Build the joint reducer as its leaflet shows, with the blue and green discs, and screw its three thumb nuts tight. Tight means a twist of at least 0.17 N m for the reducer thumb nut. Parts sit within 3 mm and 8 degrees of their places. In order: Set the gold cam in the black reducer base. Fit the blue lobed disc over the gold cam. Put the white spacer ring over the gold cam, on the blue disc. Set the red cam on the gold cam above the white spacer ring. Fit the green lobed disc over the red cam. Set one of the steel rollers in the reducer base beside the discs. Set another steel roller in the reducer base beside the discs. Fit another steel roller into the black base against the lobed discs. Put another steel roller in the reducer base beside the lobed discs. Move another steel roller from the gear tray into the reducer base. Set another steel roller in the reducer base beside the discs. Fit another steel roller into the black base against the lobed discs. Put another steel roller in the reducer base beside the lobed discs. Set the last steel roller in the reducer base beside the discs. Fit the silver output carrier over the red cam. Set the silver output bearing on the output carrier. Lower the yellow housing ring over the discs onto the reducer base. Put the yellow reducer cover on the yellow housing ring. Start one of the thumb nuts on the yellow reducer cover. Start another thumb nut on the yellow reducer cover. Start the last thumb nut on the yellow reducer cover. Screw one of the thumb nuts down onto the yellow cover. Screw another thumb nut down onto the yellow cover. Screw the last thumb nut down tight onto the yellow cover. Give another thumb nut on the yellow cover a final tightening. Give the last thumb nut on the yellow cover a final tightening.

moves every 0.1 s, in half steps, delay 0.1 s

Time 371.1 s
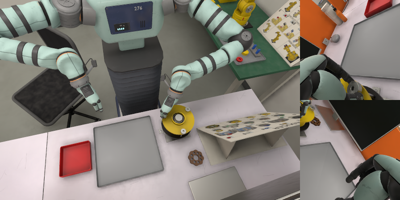C560 R451649329500600500555500417020t513517604i513562606m506537562e366584357 L521676334502600501555499584008t513474604i512443605m506463557e596615388

L501496502502586504500
L504496498499584503500
L502496499498586501500m500500498
L501496502500594500500
L501496502501604502500
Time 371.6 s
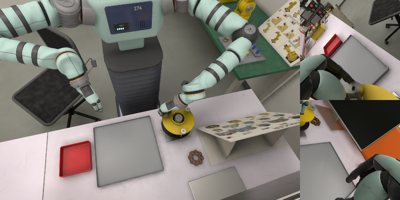C560 R451649330500600500555500417020t513517604i513562606m506537562e366584357 L522675333501600500599499516009t514475604i512444605m506463554e594604383

L499496503501608502500m500499499
L499496503500606500500
L499496503500606500500
L499496503499606498500
L501496502499606498500
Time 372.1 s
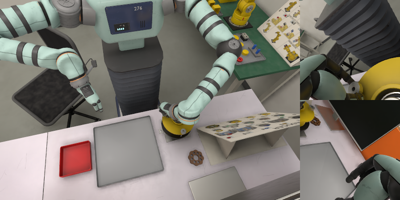C560 R451649329500600500555500417020t513517604i513562606m506537562e366584357 L522675333498600500566501425009t514476604i512445605m506462553e579612371

L501496502499606498500t499488496i502512496e420488460
L501496502498606496500
L501496502498596496500
L501496502498558496500
hold
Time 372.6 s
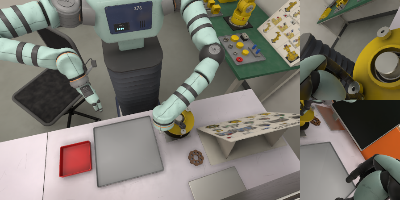C560 R451649329500600500555500417020t513517604i513562606m506537562e366584357 L521675333499600501480501402009t514475604i513445605m506462553e560610362

hold
hold
L502496504500500500500
L502494504
hold
hold
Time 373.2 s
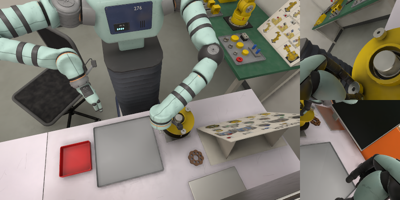C560 R451649329500600500555500417020t513517604i513562606m506537562e366584357 L522675333500600501477501403009t513476604i513445605m506462553e559610362

Lt499492498i502509498
Lt500498499i501503499
L502494504500498500500t500501500i500499500
L502494504500496500500t500501500i499499500
L501496502500494500500t500501500i500498500
L503498501500484500500t500502500i500497500
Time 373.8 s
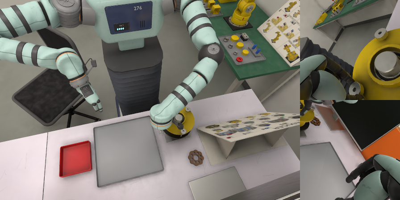C560 R451649329500600500555500417020t513517604i513562606m506537562e366584357 L522675333500600501479501402012t513478604i512444605m506462553e559609362

L502498504498448501500t500503500i500497500
L502498504498414501500m500500501
L503496503500398500500m500501504
L503496503500394500500m500502506e571504533
L502498504501394502500m499501506
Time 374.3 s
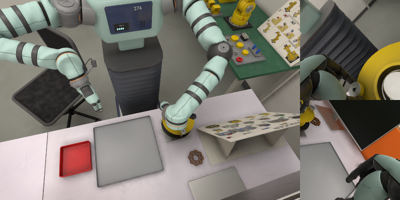C560 R451649329500600500555500417020t513517604i513562606m506537562e366584357 L522675333500600500544500410016t513481604i512440605m506463555e568611365

L502498504501394502500m499500505
L501496502501392502500m500500502e575498553
L501496502499394503500m500500502
L502496504498394501500m500500502
L502498504498394501500
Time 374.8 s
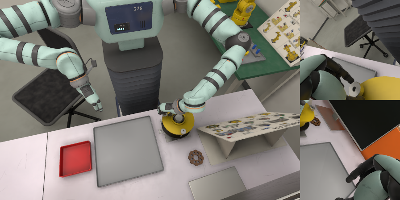C560 R451649329500600500555500417020t513517604i513562606m506537562e366584357 L522675333501600500599499489016t513481604i512440605m505464561e588610378

L501498502498404501500
L500496504499416503500
L496496506499416503500e516516522
L496496506500408500500
L501496502498400501500
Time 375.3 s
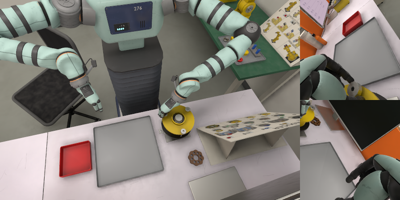C560 R451649329500600500555500417020t513517604i513562606m506537562e366584357 L521676334501600502572498570016t513481604i512440605m505464562e596604385

L500496500496396502500
L500496500497394499500
L498496501499392498500
L497498503498394496500
L499498503500394496500
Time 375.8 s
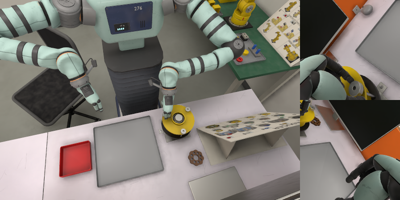C560 R451649329500600500555500417020t513517604i513562606m506537562e366584357 L522675334498600501480499598016t513481604i512440605m505464562e589621384

L499496503500412496500
L499496503498454496500
hold
L502498504501498497500
hold
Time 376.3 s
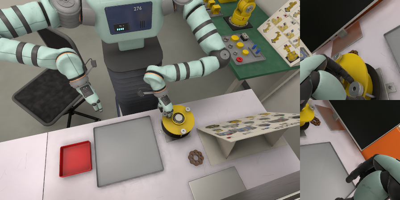C560 R451649329500600500555500417020t513517604i513562606m506537562e366584357 L521675333500600500435500576016t513481604i512440605m505464562e577627377

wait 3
L501498502
hold
hold
L500498504t499499500i500502500
Lt499495500i500506500
L501498502500502500500
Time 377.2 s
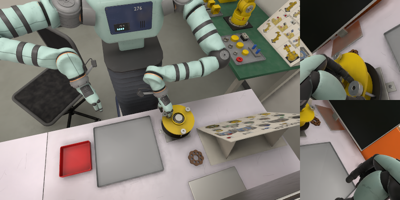C560 R451649329500600500555500417020t513517604i513562606m506537562e366584357 L521675334500600500435500576016t513480604i513440605m505464562e576627376

L501498502500504500500t500496500i500501500
L502496504500506500500t500496500
L502496504500516500500
L501498502501550502500t500501500i500503499e538490523
L501498502501586502500t501496499i501508499m500500499
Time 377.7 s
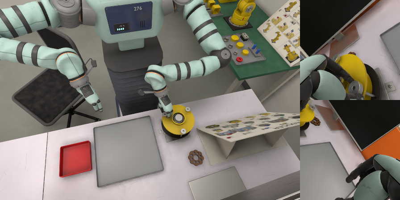C560 R451649329500600500555500417020t513517604i513562606m506537562e366584357 L521675334500600501445500583010t513475605i512441606m505464562e578628377

L503498503498604501500t501491497i502513497m500500497e573460543
L502498504499608503500t501487496i502515496
L501496502499608503500m500500497
L502496504499606503500t500487496i502515496m500500497
L500496504501600502500
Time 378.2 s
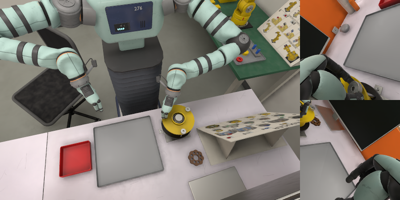C560 R451649329500600500555500417020t513517604i513562606m506537562e366584357 L521676334501600500537499593008t513474604i512444605m505464559e594617387

L499498503502592504500m500500497e502420480
L501496502502586504500
L504496498498582501500e488484481
L501496497498582501500m500500498e485540491
L501496502501592502500
